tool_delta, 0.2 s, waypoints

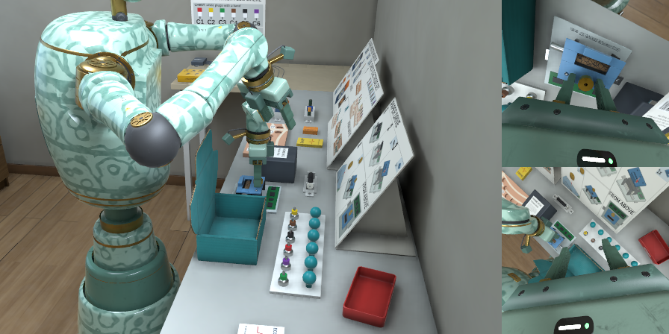R 65 401 1088, 36 85 38, 72 0 -69, 60. L 22 660 1293, 0 100 0, 1 0 100, 37. Base. Camera 721, 0 43 90, 100 0 0

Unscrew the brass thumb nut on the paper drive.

L500501500500500500500 B500500500
